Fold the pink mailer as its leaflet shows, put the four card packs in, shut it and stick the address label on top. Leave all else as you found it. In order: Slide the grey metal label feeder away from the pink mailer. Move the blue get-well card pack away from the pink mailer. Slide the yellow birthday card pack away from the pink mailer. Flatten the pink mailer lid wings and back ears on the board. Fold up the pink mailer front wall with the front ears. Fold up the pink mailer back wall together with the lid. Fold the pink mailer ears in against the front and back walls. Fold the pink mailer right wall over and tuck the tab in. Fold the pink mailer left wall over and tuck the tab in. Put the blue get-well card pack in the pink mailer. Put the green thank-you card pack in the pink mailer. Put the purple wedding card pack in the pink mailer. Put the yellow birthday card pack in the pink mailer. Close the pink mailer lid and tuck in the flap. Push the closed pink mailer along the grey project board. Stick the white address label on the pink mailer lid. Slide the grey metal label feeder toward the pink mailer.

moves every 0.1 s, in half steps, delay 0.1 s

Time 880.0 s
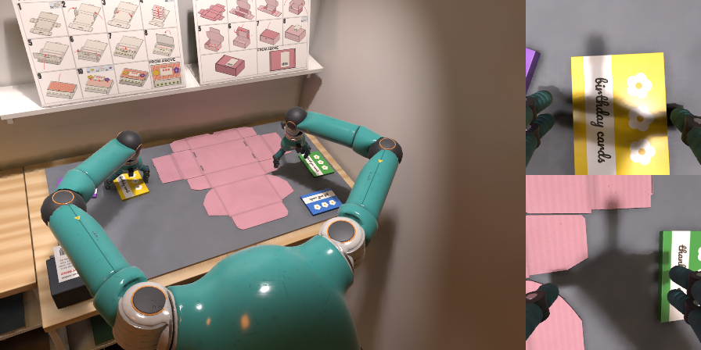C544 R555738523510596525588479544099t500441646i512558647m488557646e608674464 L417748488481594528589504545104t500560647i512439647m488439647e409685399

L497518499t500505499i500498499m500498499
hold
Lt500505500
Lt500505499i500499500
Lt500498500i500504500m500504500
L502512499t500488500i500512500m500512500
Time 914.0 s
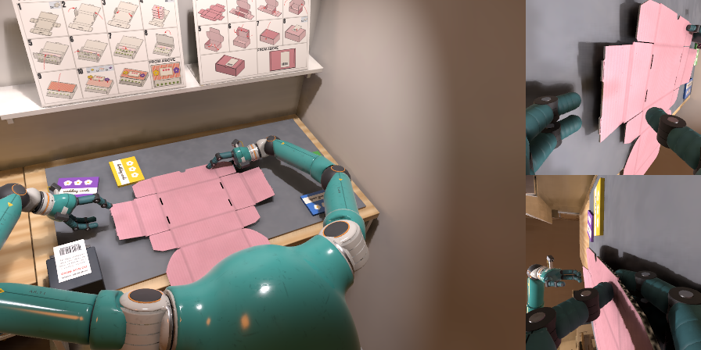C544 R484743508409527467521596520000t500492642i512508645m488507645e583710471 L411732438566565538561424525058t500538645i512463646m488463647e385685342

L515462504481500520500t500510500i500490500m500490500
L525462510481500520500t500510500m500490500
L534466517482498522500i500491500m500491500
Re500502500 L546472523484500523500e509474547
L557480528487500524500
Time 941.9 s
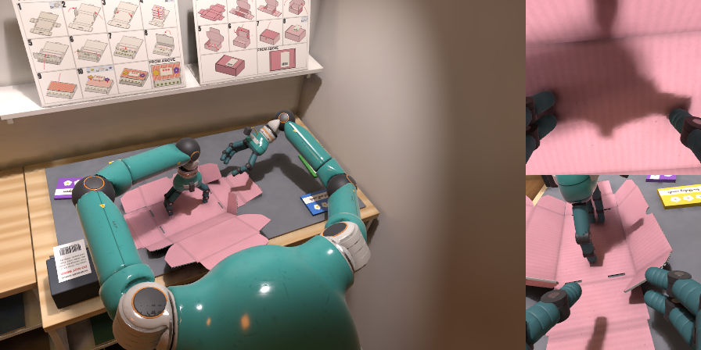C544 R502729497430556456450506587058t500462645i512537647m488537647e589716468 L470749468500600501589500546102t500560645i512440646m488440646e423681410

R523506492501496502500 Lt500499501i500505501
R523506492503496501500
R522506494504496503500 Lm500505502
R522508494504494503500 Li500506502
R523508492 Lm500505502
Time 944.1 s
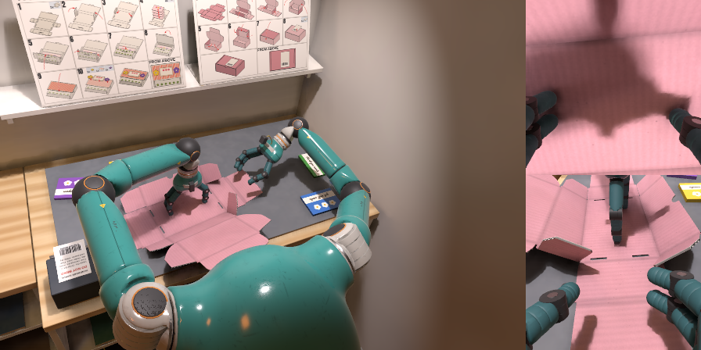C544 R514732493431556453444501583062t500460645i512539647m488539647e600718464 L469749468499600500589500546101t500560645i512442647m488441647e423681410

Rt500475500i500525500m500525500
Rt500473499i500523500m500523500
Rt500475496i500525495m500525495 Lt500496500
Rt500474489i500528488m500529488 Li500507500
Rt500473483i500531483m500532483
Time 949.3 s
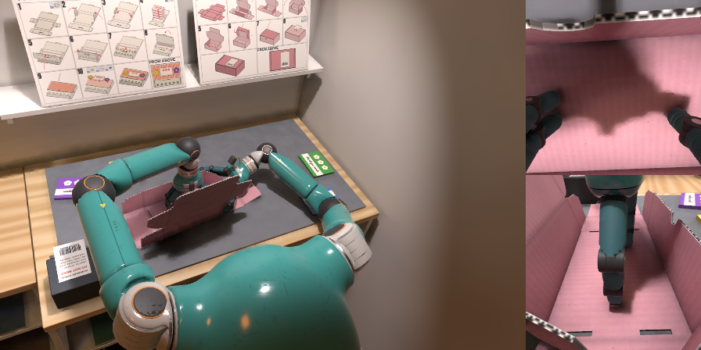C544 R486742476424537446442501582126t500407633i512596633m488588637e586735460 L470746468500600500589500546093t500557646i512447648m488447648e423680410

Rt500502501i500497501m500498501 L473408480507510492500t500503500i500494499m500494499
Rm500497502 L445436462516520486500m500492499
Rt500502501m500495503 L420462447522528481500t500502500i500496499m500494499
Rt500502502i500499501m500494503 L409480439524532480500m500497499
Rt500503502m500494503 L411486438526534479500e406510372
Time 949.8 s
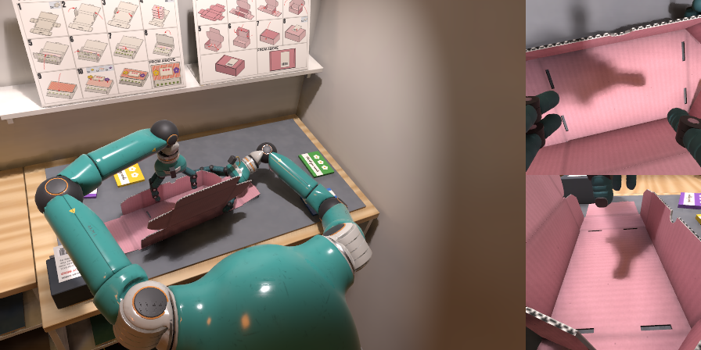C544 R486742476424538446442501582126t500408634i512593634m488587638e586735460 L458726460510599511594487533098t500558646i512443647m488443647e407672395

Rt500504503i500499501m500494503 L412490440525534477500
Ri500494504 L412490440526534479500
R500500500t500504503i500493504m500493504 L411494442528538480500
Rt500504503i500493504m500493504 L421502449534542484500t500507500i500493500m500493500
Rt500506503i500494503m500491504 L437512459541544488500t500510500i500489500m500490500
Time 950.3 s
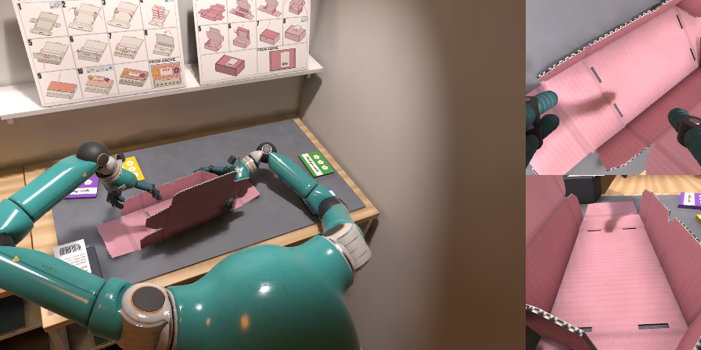C544 R486742476424538446442501582126t500410635i512590636m488583640e586735460 L435722445535589528594465495099t500559646i512443647m488442647e388676359

Rt500507504i500495503m500491504 L453520471545546492500
Rt500507504i500495503m500491504 L467526482547546498500
Rt500507503i500495502m500491504 L477530489548546499500i500499500
Rt500506503i500494503 L481532493549544501500
Rt500503502i500498501 L483534497551544500500
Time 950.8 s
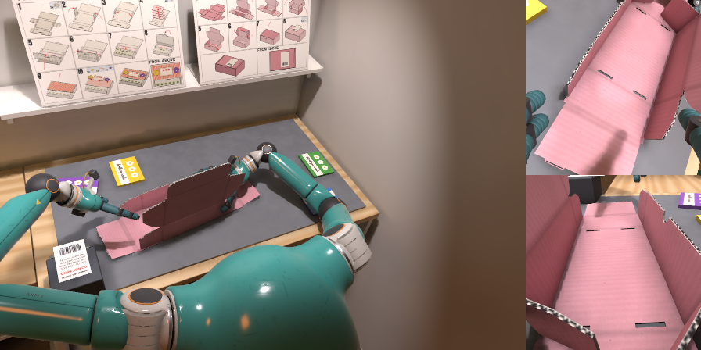C544 R486742476424538446442501582126t500415638i512583640m488578643e586735460 L424727438555572542578472445120t500569646i512432647m488432647e385681338

Rt500504503i500498502m500493504 L487534495551544500500e497534495
Rt500502502m500497502 L489528496543536502500
Ri500501500 L495514498523518502500
Rt500502502i500500501m500499501
Rt500502501i500501500m500501500
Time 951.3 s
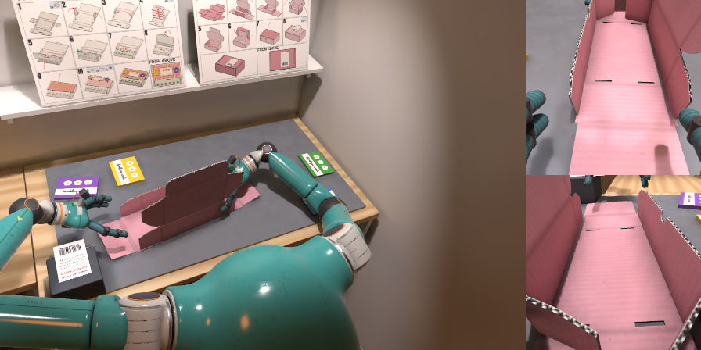C544 R486742476424538446442501582126t500416639i512581642m488578644e586735460 L421734437569555547556500417120t500569646i512432647m488432647e385688336

Ri500501500
Rt500501501i500501499
Re509482505
Rm500501500e519464513
R500500500e524458518 L498502501
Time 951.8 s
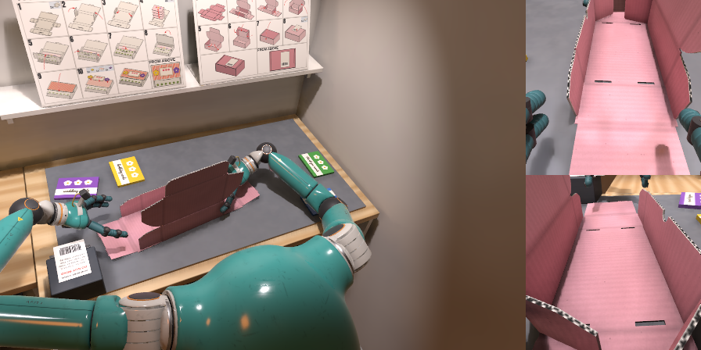C544 R486742476425538446442501582126t500414639i512584641m488580643e586734460 L421734437569555547556500417120t500569646i512432647m488432647e385688336

Rm500499500e521460517
Ri500500501e517458517
Re515456517
Re511462515
Rt500502501i500499500m500500501
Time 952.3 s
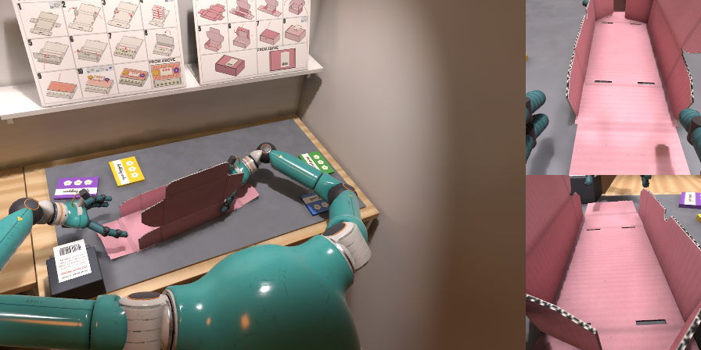C544 R486742476424538446442501582126t500414639i512585640m488581642e591722465 L421734437569555547556500417120t500569646i512432647m488432647e385688336

hold
hold
hold
R505500502501502502500m500497501 L505502506500504500500t500508499i500492499m500491499
R511500504501504502500 L511502515500506500500t500513496i500485495m500485495
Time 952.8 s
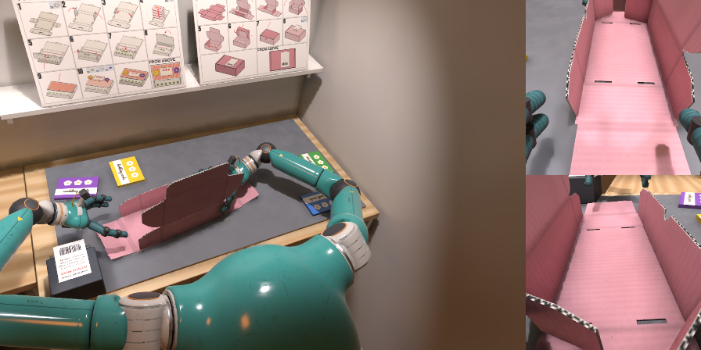C544 R486742476424538447443501582126t500415639i512585640m488583642e592720466 L421734437569555547556500417120t500569646i512432647m488432647e385688336

R519500507500506500500 L515504517500508500500t500513495
R524500509500508500500 L514504516500508500500
R531500510500510500500 L514504516500506500500t500504497i500497498
R533500509500512500500 L512504516500506500500
R531500510500510500500 L512504516500506500500
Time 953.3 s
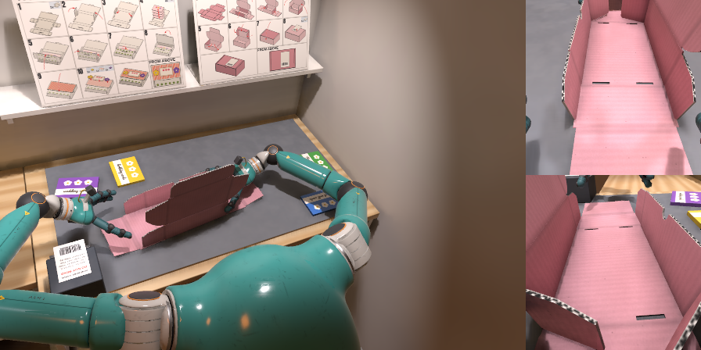C544 R491742478421537452448501585126t500415639i512585640m488582643e599719464 L424735441572555542551500414126t500583641i512417642m488418642e385691342

R527500510500510500500 L512504516500506500500
R519498507500508500500e521504488 L515504517500506500500
R513498505e513510490 L512504516500506500500
R508500503500502500500 L507502510500504500500
R503502501
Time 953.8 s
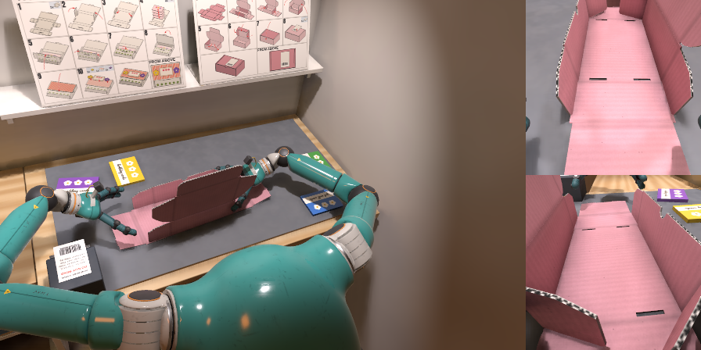C544 R497742480417538458455500589126t500415639i512586639m488581643e606719461 L428736445574555538545500411126t500584640i512417642m488418642e385695349

hold
Rm500499500
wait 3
R499498498
hold
hold
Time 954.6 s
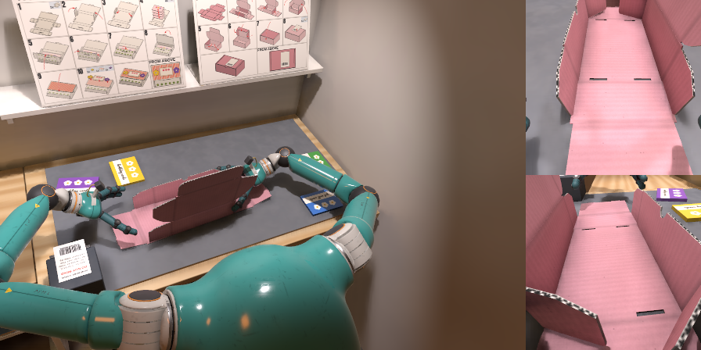C544 R498742480417538458455501589126t500415639i512586639m488581642e606719461 L428736446575555538545500411126t500584640i512417642m488418642e385695349

hold
L504504498501500502500t500492505i500509505m500509505
L505506496500500504500t500489506i500513505m500512505
L505508496500500504500t500489505i500513504m500512504
L505508497500500504500t500491502i500511502m500511502
L505510497500500504500i500513500m500513500
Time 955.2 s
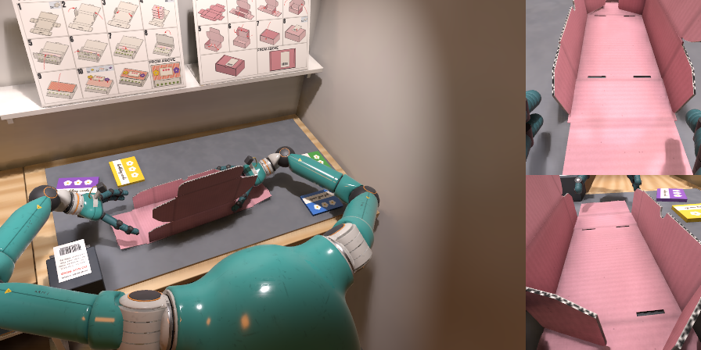C544 R498742480417538458455500589126t500415639i512586639m488581642e606719461 L429737445573557538545501411126t500574645i512430646m488429646e385695348

L505510496503500505500t500496500i500511500m500511500
L505510496503500505500t500495500i500505500m500504500
L505508496500500504500t500490500i500503500m500503500
L505508497500500504500t500498501i500503501m500503501
L505508497501500506500t500492502i500511501m500511501
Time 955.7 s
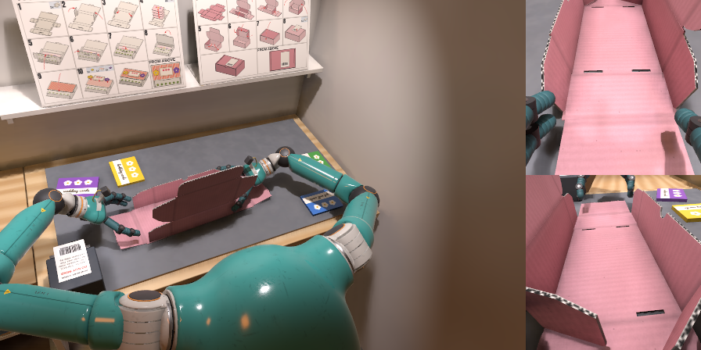C544 R498742480417538458455500589126t500415639i512586639m488581642e606719461 L430740444570560538545504411106t500563646i512441647m488440647e385694347

L505508496t500498500i500501500m500501500
L505508496502500504500t500496499
L505512497501500506500i500498500m500499500
L505512497i500497500m500498500
L504520498
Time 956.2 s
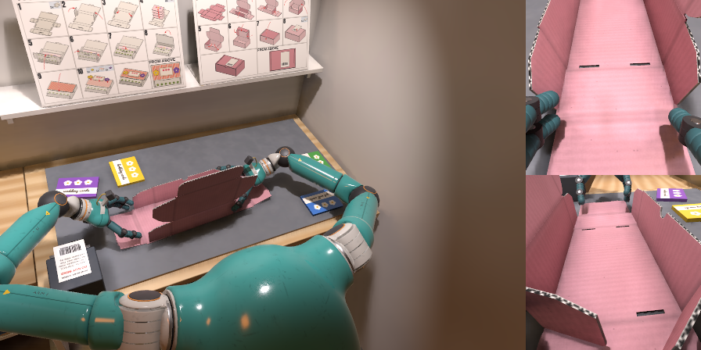C544 R498742480417538458455500589126t500415639i512586639m488581642e606719461 L431742443567563539545507411099t500559646i512444647m488443647e385694347

L502530499501500502500
L500534500
L499534498
Rt500501500i500499500m500499500 L501522497
R497502499t500499499i500501499m500501499 L501522497t500499500m500499499
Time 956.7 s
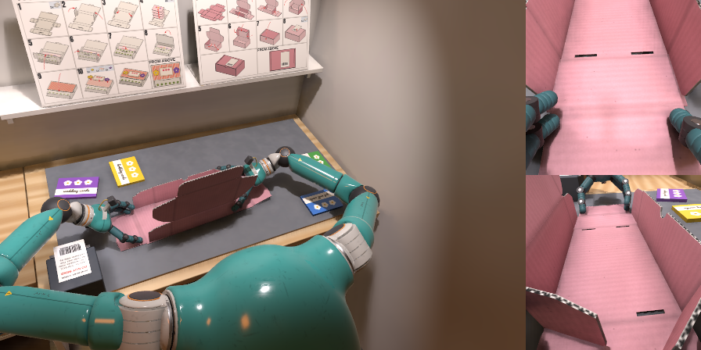C544 R498742480417538458455500589126t500415639i512586639m488582642e606719461 L432748443567563539545508411100t500560645i512442647m488442647e385697347

R496502500t500497498i500502498m500502498 Lt500499500
R493500499500498500500t500498499i500501499m500501499
R488500497501496497500t500498499i500502499m500502499
R482502495501496497500t500494495i500506496m500509494
R479506492501494497500t500491492i500510493m500513491
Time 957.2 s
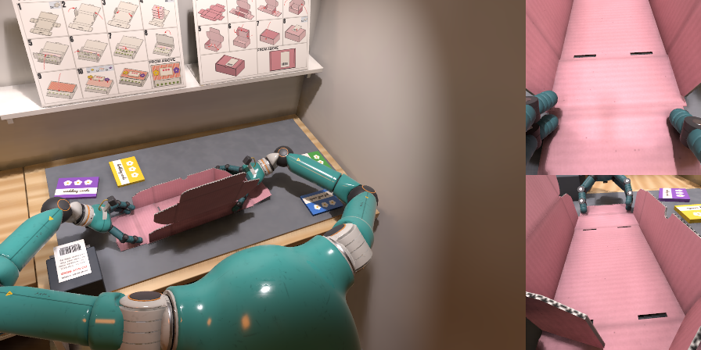C544 R496742479418538457454500589126t500410636i512590636m488585640e605719461 L432748443568563539544507411101t500560645i512442647m488442646e385697347

R475506490501494497500t500500499i500501499m500504497 Lt500498501
R473504490501494497500t500509506i500496502m500494503
R475504490501494497500t500514510i500495504m500490507 Lm500500501
Ri500496502m500492505
R489502496i500496503 L502520499t500498501m500501501
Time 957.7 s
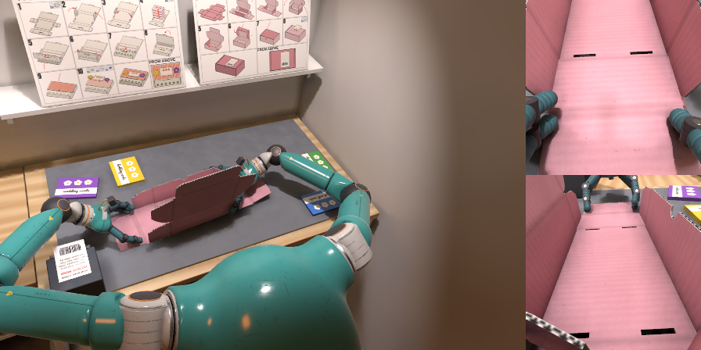C544 R492743478421540453449500586126t500408635i512594634m488587638e600720463 L432748443567563539545507411101t500560645i512442647m488442646e385697347

R495500498t500506504i500495503
hold
R493500499 Lt500497501m500501501
hold
hold
R493504499 L498496496500500500500
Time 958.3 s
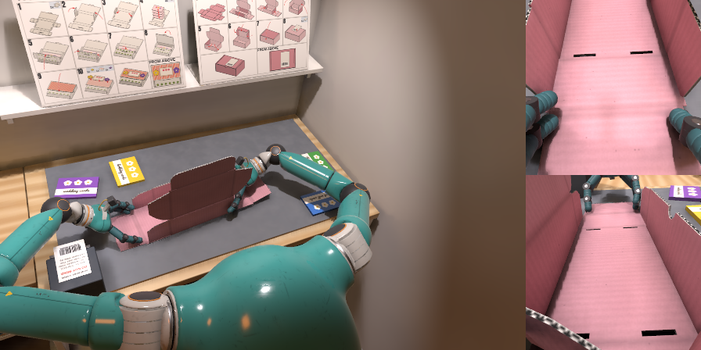C544 R492742478421540453449501586126t500411637i512591635m488586639e600720463 L431748443567563539545507411100t500560645i512442647m488442647e385697347

R493506499 L493472494499498494500t500497501
R496506500i500497502m500497502 L487452491499492485500t500499500
R502504499i500495503m500496503 L480452485500488480500t500501500e498480472
Rt500504502m500494503 L486470489499492485500t500502499m500500499e499484478
hold
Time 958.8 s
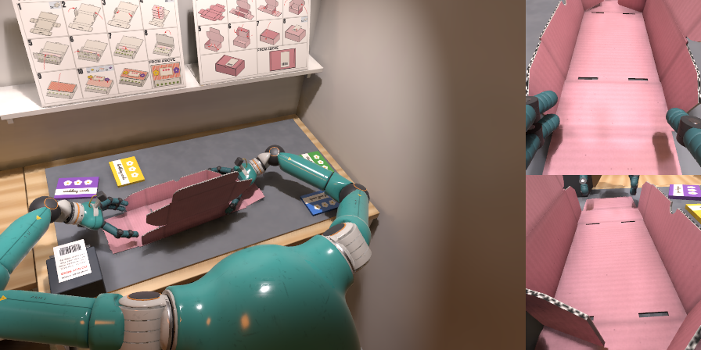C544 R491743477421540454449500586126t500414638i512590636m488585640e599720463 L428739440571556542551501414098t500557646i512442647m488443647e385694343

Rt500503502i500498501m500496502
Rt500501501m500498501 Lm500499500
Ri500501499
Rm500499501
Rt500501500 L500502500
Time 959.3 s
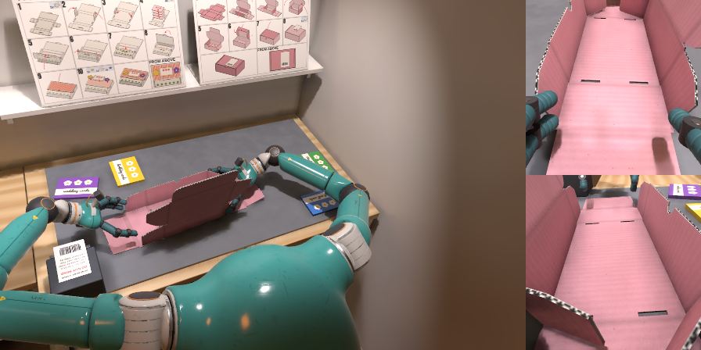C544 R491743477421541454449501586126t500414639i512589637m488583641e599720463 L428739440572555543551500414100t500559645i512442647m488442647e385693342

Rm500499500
Ri500501500m500499500
Rt500500501
Rt500501501i500498501m500498501
Rt500503502i500495503m500496503
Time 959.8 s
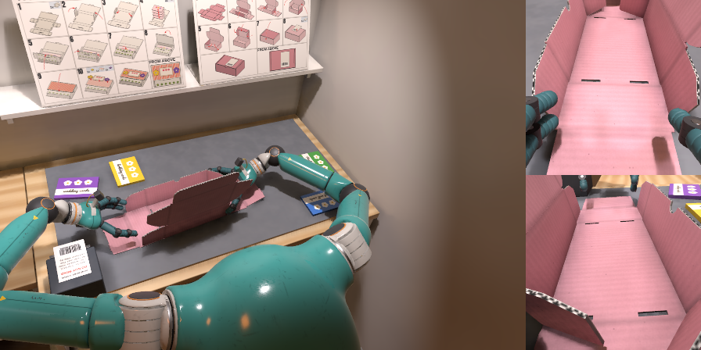C544 R491744477421541454449501586126t500412638i512591635m488585640e599720463 L428739440572555543551500414100t500559645i512442647m488442647e385693342

Rt500503502i500497502m500496502 Lt500505500i500495499m500495500
Rt500503502i500497502m500496502 Lt500514500i500487500m500487500
Lt500518498i500482497m500483497
Lt500522493i500474491m500475491
Lt500523487i500472485m500472485
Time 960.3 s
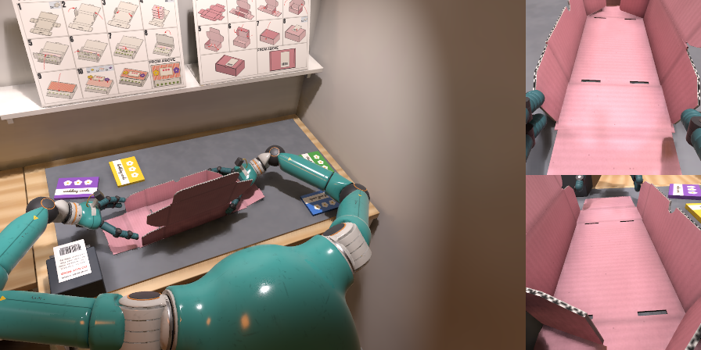C544 R491743477421540454449501586126t500412638i512589637m488584641e599720463 L428739440572555543551500414126t500573645i512428646m488428646e385693342

Lt500526482i500473483m500473484
Li500482488
hold
hold
Rt500504502i500496502m500495502
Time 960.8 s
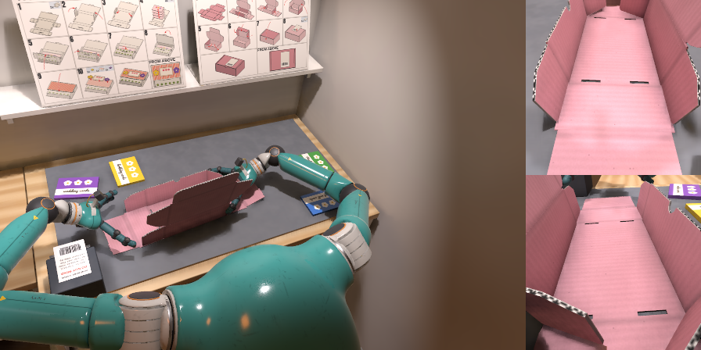C544 R491743477421540454449501586126t500412638i512589637m488584641e599720463 L428739440572555543551500414126t500602626i512399630m488400630e385693342

Rt500507504i500493504m500492504
Rt500509504i500492504m500491504
Rt500509504m500491504
Rt500508504m500491504
Ri500496502m500491504
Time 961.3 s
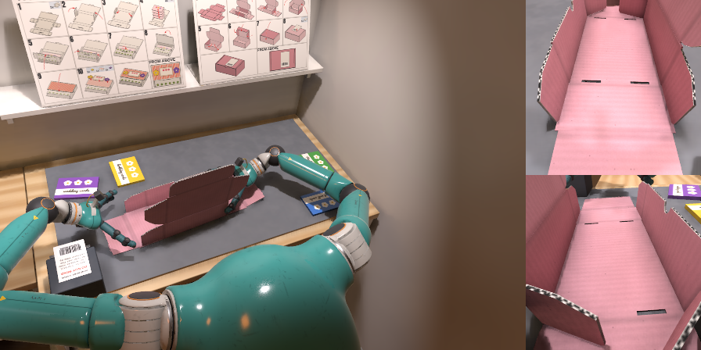C544 R491743478421540454450500586126t500418641i512584639m488581642e599720463 L428739440572555543551500414126t500602626i512399629m488400630e385693342

Rm500491504
Rm500491504
Rt500505502m500491504
Ri500497502m500490504
hold
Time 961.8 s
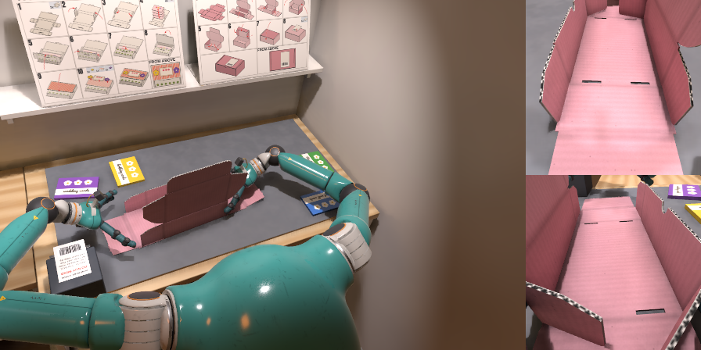C544 R491743478421540454449500586126t500419642i512582640m488579643e599720463 L428739440572555543551500414126t500602626i512399629m488400630e385693342

R503502501m500490504 L504502505
R505500502500502500500t500505503m500490504 L510506511500502500500
R511500504m500489504 L511506515500504500500
R514500507500504500500t500506503i500498501m500490504 L510506517500504500500
R518500509500506500500t500507503i500497501m500490504 L509506515500504500500
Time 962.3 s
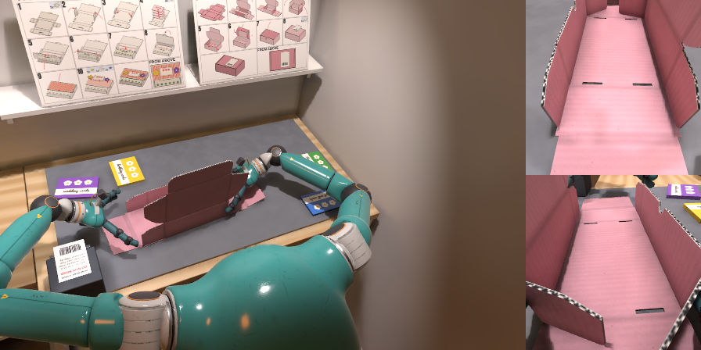C544 R493743478421540455451500587126t500419642i512580642m488577644e601720463 L430740443573555541549500413126t500602626i512399629m488400630e385695344

R520500510500506500500m500489504 L511506515500504500500
R522500509500506500500t500507503i500497501 L511506515500504500500
R521500508500506500500i500498501m500489504 L512506516
R519500509499506498500t500511505i500493504m500484506 L509506515500502500500
R517500508500504500500 L509506515500504500500
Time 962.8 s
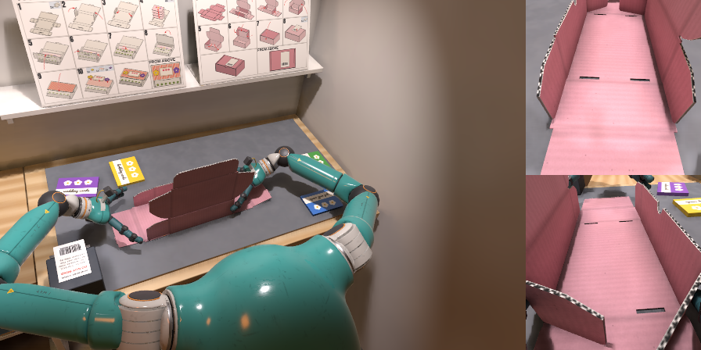C544 R498743480418541459456500590126t500420642i512578643m488577644e606719461 L433741447574555539546500411126t500602626i512399629m488400630e386698350

R514500507500504500500t500512505i500492504 L509506515500504500500
R511502504 L512504516500504500500
R507504501 L507502510
R503504501 L502502504
hold
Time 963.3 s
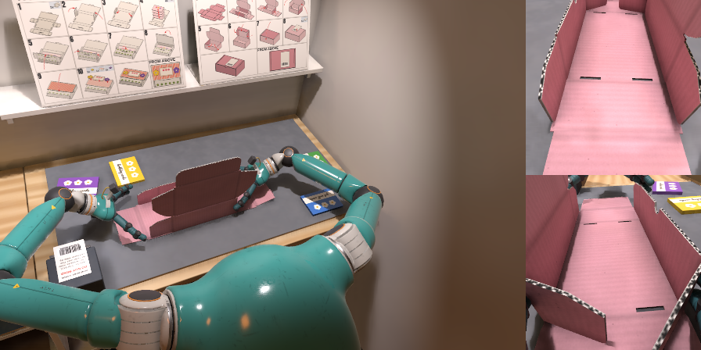C544 R501743482417541461458500591126t500421643i512576644m488576645e609718460 L435742450575555537544500410126t500602626i512399629m488400630e387700355

hold
Rt500510504m500488504 L505500502t500497502i500503502m500503502
Rt500504502i500497501m500495502 L510498502t500489510i500512508m500512508
Rt500499500i500501500m500501500 L512498503500498500500t500488510i500513508m500513508
Rt500498499i500502500m500502499 L510498502t500488510i500512508m500512508
Rt500498498i500503500m500503498 L512498501t500497501i500500499m500499499
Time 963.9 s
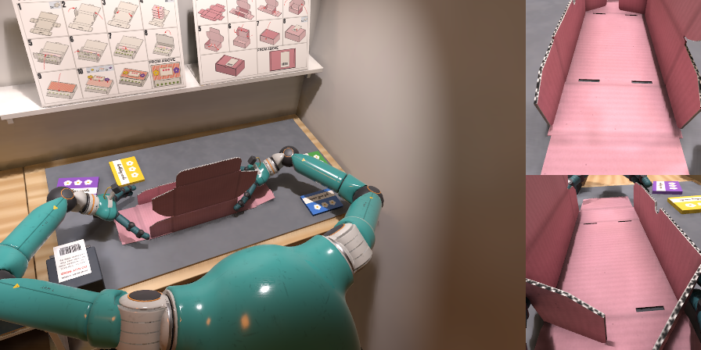C544 R501743482417541461458500591126t500419643i512577644m488577645e609718460 L437742450575555537544500410126t500595633i512407635m488408636e387700355

Rt500497497i500503499m500504497 L512498501t500491505i500505502m500505502
Rt500498498i500504497m500504497 L512498503t500498501i500502501m500502501
Ri500501499 L515500504500498500500t500492505i500508505m500509505
Rt500502501i500499500 L524508509t500489506i500511506m500511506
Rt500502501 L527514511t500488506i500511505m500511505
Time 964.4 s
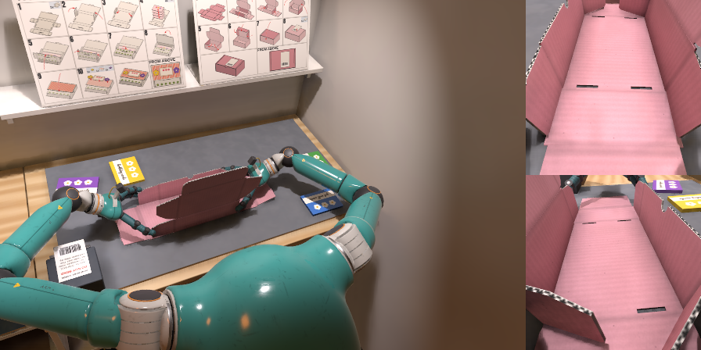C544 R501743482417541461458500591126t500414639i512585640m488582642e609718460 L440742451575555538545500411126t500586638i512414639m488415639e387700355

Rt500507504i500492504m500496502 L517510508t500488505i500510504m500510504
Rt500512506i500487505m500491504 L503504501t500494502i500505502m500505502
Rt500518508i500482507m500486506 L496500497t500486506i500514507m500513506
Ri500486506m500487505 L495498498t500490505i500512506m500510505
Rt500512505m500489504 L495496498t500493504i500509505
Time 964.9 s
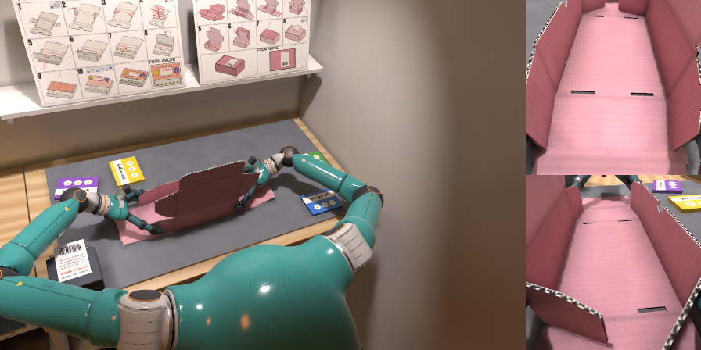C544 R501743482417541461458501591126t500421643i512578643m488578644e609718460 L443744452574555538545500411126t500572645i512426644m488427645e387702357

Rt500514506i500489505m500488505 Lt500498502m500504502
Rt500510504i500492504m500491504 L497498499t500499500i500503501m500502500
Rt500507503i500494503m500493503 Lm500502500
Rt500505502i500496502m500494503 L500500500t500493501i500507501m500506501
Rt500503501i500497501m500495502 Lt500488502i500510502m500509502
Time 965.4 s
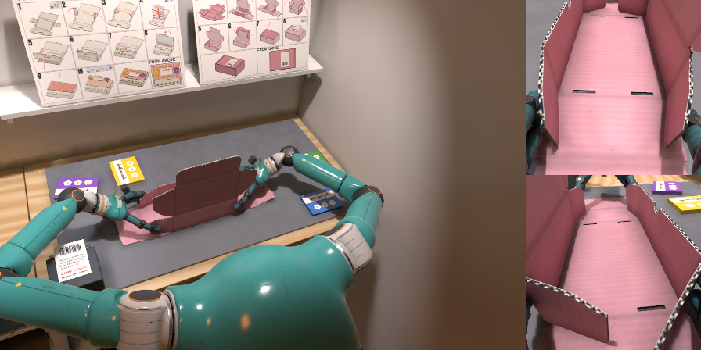C544 R501742482417541461458500591126t500422644i512577645m488576645e609718460 L442743452574555538545500411116t500567648i512433649m488435649e387701356

Rt500502501m500496502 Lt500487502i500510502m500510502
Ri500498501 Lt500488501i500511501m500510500
Rm500497501 Lt500491500i500511501m500509500
Rt500503502i500499501m500498501 Lt500492500i500511501m500507500
L503500501t500492499i500511500m500506499
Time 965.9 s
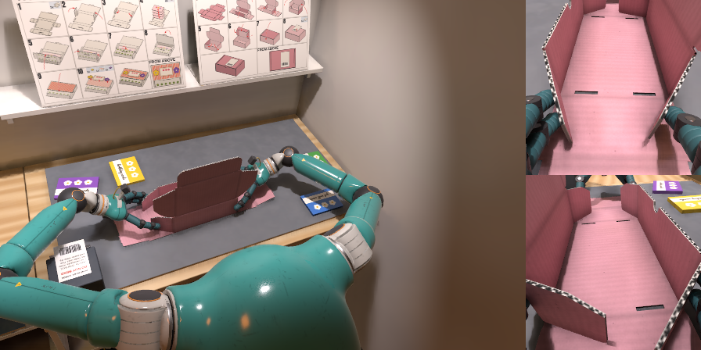C544 R501743482417541461458500591126t500420642i512578645m488576645e609718460 L442743452574555538545500411094t500555649i512442650m488446650e387701356

Lt500494498i500509499m500504499
L503500501t500499498i500505499m500500498
Rt500503501m500499500 L503500501t500502498i500501498m500497498
L504500503i500502498m500498498
L505500502t500499499i500503499m500501499
